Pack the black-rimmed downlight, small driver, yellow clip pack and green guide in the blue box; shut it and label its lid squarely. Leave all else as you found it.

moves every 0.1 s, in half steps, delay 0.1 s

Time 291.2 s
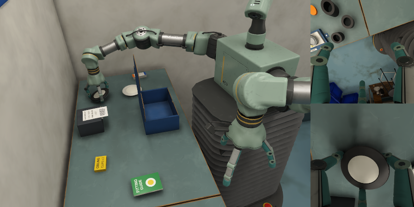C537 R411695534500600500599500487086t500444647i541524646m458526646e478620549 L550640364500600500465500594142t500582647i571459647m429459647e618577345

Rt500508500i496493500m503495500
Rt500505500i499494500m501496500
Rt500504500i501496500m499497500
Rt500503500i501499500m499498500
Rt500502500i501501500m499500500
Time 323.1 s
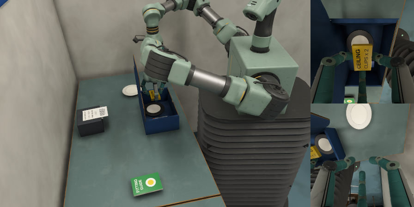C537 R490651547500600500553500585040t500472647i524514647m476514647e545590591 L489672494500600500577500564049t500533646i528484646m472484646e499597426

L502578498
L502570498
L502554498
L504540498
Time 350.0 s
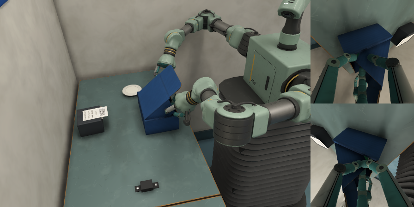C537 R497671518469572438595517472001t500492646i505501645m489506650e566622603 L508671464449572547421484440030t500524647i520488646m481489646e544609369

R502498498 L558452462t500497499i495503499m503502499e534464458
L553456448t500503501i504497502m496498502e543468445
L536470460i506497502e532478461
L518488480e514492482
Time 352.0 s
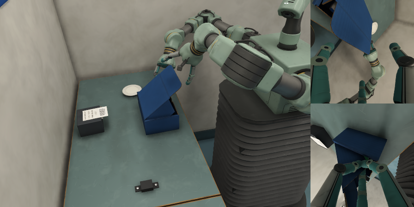C537 R497671518469572438595517473001t500492646i505501645m489506650e566622603 L518625491469574559408460502142t500581647i571459647m429458647e550576387

L453502549489542513500t500501499
L463524530491532511500t500499500
L481522514
hold
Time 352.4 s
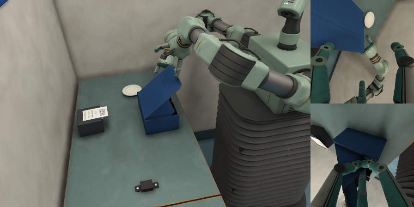C537 R497671518469572438595517473001t500492646i505501645m489506650e566622603 L512627498477576560414456524142t500582647i571459646m429458647e544581394

L500502500500502502500
hold
hold
hold
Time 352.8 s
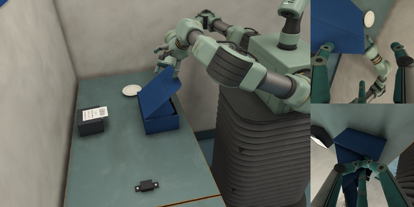C537 R497671518469572438595517473001t500492646i505501645m489506650e566622603 L511628498477576561414455524142t500582647i571459646m429458647e544582394

hold
hold
L502496496
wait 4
Rt500509495i487495492m519489487 L508502499
R506496497t500500498i498501497m509495492 L512508501
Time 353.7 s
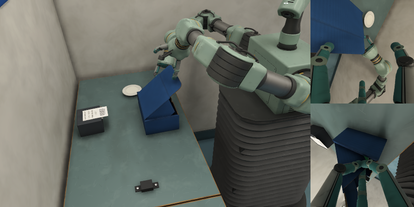C537 R497671518469572438595517473001t500492646i505501645m489506650e566622603 L511628497477576561414455524142t500582647i571459646m429458647e544582394

R518486502t500490500i509508501m496502496 L514510501
R533472511t500487501i513510502m492505497 L512510501
R542458538t500487502i514511503m491506498 L512508499
R538450560t500493501i511509502 L512506499
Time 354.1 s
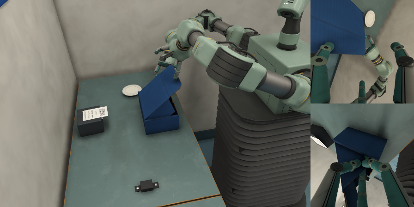C537 R500669519469572438595517473018t500482646i514506646m485509646e570622605 L513629498477576561414455524142t500582647i571460647m429458647e544582394

R526462558t500498500i505504500m497502500
R514478535500498500500i501501500m500500501 L506502499i500498500
R505492510i498499500 Li500497500
hold
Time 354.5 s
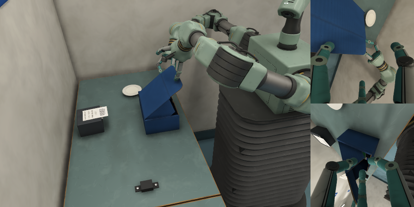C537 R504663527469572437595517473030t500478646i521512646m480512646e577624608 L514630498477576561414455525142t500582647i571461647m429458647e544582394

Li500497500
hold
Li501497499
R502498502t500496500i504502500m496502500
R492502517506498499500t500487500i511506500m489506500 L508502499
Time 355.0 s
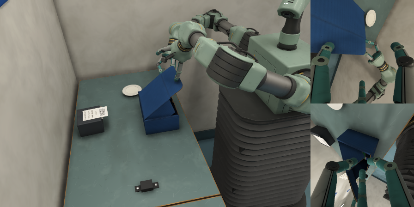C537 R504663527470572437595517473028t500478646i519511647m481511647e577624608 L514630498477576561414455525142t500582647i571460647m429458647e544582394

R476506537512496499500t500479500i518510500m482510500 L512508499
R446496558520492500500t500475500i523513500m477513500 L518518500500502500500
R416484567524490502500t500473500i525514500m475514500 L520524500
R389466539530488501500t500473500i525515500m475515500e401450456 L524532500500504500500
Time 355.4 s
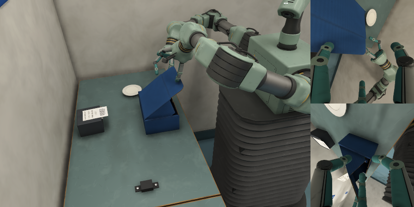C537 R499664534472576442596518477072t500455647i538522647m462522647e573622606 L515632498477576561415455525142t500582647i571459647m429458647e544582394

R373460499532488501500t500479500i522513499m478513499e368434431 L528536499
R373468443536488500500t500486500i514508499m486508499e350426407 L530544499i501498499
R384484403538488500500t500491500e348432387 L530550501
R403502375538488500500e356440372 L530554501
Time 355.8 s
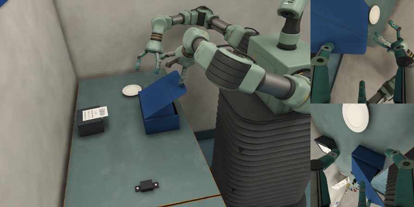C537 R481660536475584452597521486124t500431647i561535647m439535647e557614598 L519638499478576561415455527142t500582647i570459647m429458647e543584393

R417514362536488502500e367446359 L528556503
R431518354536486502500t500501500e378456346 L524556504
R442518347536486502500e388464333 L522556504
R456520342538486502500e403468321 L518554502
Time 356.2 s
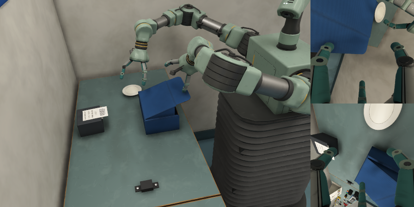C537 R464662512478593471597523500130t500426647i563536647m437536647e530603569 L523648499478576561415455527142t500582647i571458646m429458647e541587395

R468526342538486502500 L516550500
R483542357536488502500 L512542499e488524505
R496558378530488501500 L510534499i501499499
R502566419520492502500 L508526499
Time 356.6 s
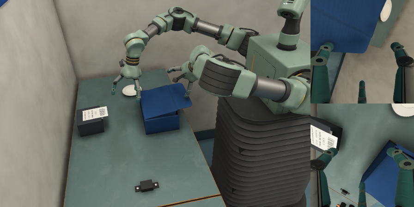C537 R458668488480597491597521513129t500427647i563536647m437536647e518600541 L525657499478576561415455527142t500582647i571458646m429458647e539591397

R505564455 L506518501
R511550485 L504510502
R518538498500500500500 Li501499500
R516520502 L502500500
